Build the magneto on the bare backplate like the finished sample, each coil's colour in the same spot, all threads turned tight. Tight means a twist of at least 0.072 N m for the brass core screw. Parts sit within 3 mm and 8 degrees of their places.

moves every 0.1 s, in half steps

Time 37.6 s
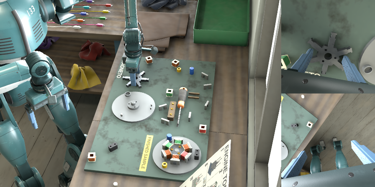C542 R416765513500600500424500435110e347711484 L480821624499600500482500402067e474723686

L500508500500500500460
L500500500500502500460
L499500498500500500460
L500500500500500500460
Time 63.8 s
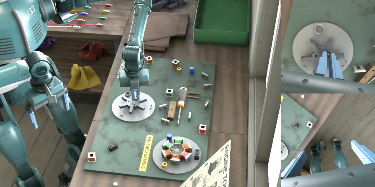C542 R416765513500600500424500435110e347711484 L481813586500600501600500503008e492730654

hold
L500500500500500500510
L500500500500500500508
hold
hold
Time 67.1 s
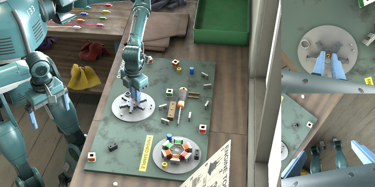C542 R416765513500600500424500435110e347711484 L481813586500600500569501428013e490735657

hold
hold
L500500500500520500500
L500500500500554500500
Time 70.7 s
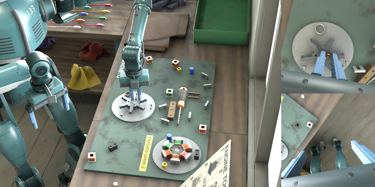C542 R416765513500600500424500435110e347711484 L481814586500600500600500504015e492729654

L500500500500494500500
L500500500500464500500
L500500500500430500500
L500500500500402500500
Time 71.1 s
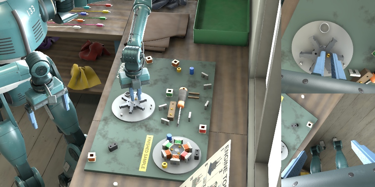C542 R416765513500600500424500435110e347711484 L481814586500600500596500529015e492730654

L500500500500386500500
L500500500500378500500e500500500
L500500500500378500500
L500500500500378500500
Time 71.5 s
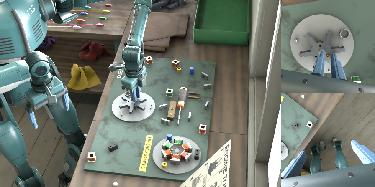C542 R416765513500600500424500435110e347710484 L481813586500600500542500591015e492730654

L501500502500378500500
L500500500500378500500
L500500500500378500500e500502500
L500500500500378500500
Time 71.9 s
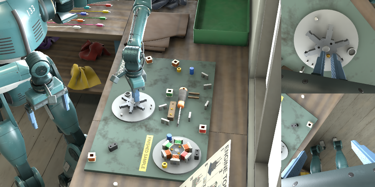C542 R416765513500600500424500435110e347711484 L481814586500600500457499590015e491732655

L500500500500378500500
L500500500500376500500
L500500500500378500500e500500500
L500500500500378500500
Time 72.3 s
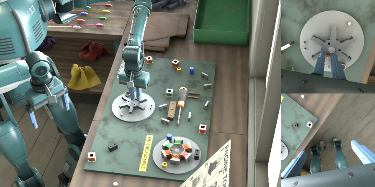C542 R416765513500600500424500435110e347711484 L481814586500600501403500525015e491732655

L500500500500378500500
L500500500500378500500
L500500500500378500500
L500500500500378500500e500500500
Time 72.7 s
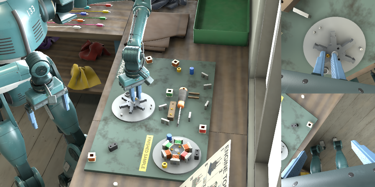C542 R416765513500600500424500435110e347711484 L481813586500600501419500441015e491734656

L500500500500376500500
L500500500500378500500
L500500500500378500500
L500500500498378501500
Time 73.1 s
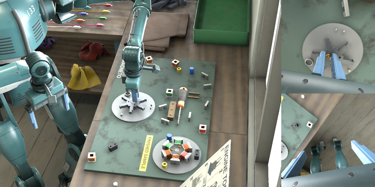C542 R416765513500600500424500435110e347710484 L481813586500600501493501400015e491734656

L500500500498380501500e499498503
L500500500500390500500
L499500498500408500484
L498500501500446500500
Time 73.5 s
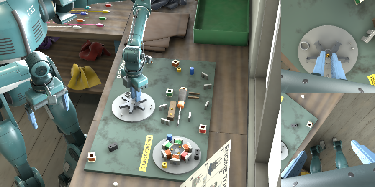C542 R416765513500600500424500435110e347711484 L481813586499600500565501424015e491735656

L500500500500480500500
hold
L500500500500506500500
L500500500500536500500
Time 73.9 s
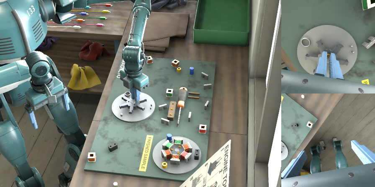C542 R416765513500600500424500435110e347711484 L481814586499600500571501430008e491735657

L500500500500570500500
L500500500500598500500
L500500500500614500500
L500500500500622500500e503488498
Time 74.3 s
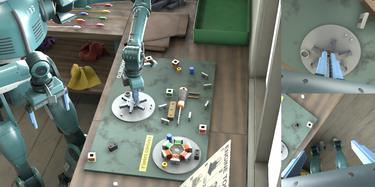C542 R416765513500600500424500435110e347711484 L481814586499600501515501401008e491735656

L502500499500622500500
L502500499500622500500
L502500499500622500500
L502500499499622498500
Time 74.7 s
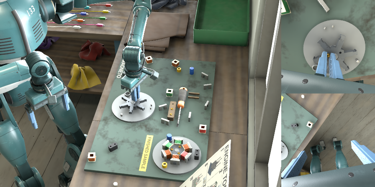C542 R416765514500600500424500435110e347711484 L481814586499600501434500425008e491733656

L502500499499622498500
L502500499500624500500e502492496
L501500497500622500500
L501500497500622500500
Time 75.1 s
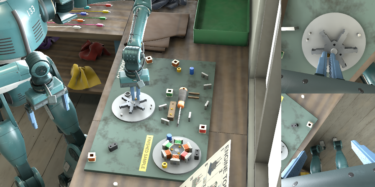C542 R416765513500600500424500435110e347711484 L481814587500600501400500503008e491732655

L499500498500624500500
L499500498498624501500
L499500498498622501500e501494497
L499500498500622500500
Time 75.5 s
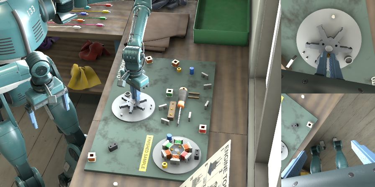C542 R416765513500600500424500435110e347711484 L481814586500600501439499579008e491732655

L499500498500622500500
L499500498500624500500
L499500498498624501500e501492502
L500500500498624501500
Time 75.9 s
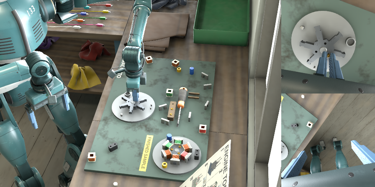C542 R416765513500600500424500435110e347711484 L481814586500600501522499598008e492731655

L500500500500622500500
L500500500500622500500
L500500500500620500500e502492499
L500500500500610500500
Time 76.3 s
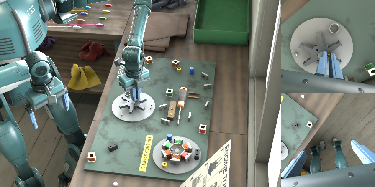C542 R416765513500600500424500435110e347711484 L481814586500600500589500546008e492730654

L500500500500592500500
L500500500500554500500
L500500500500520500500
hold
